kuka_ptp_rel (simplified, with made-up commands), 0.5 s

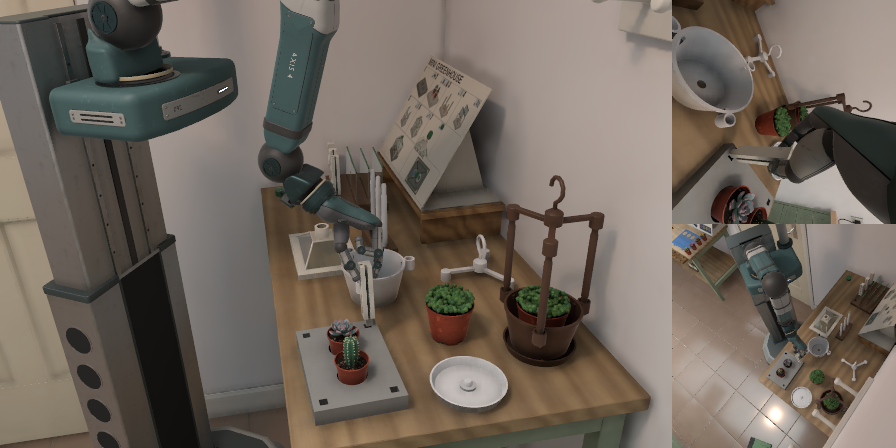R joints -3 64 133 -63 -40, 456 14 136, 28 -37 -89, 83 56 2, 7, tips 15 32 124, 15 62 125, 6 45 64. Torso joints 917. Base. Camera 777 -799 652, -37 82 -43, 92 39 -5

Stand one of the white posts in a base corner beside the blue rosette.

PTP_REL {A1 -0.12, A2 0.56, A3 -0.30, A4 -0.26, A5 0.07}
GRIP(0.0)
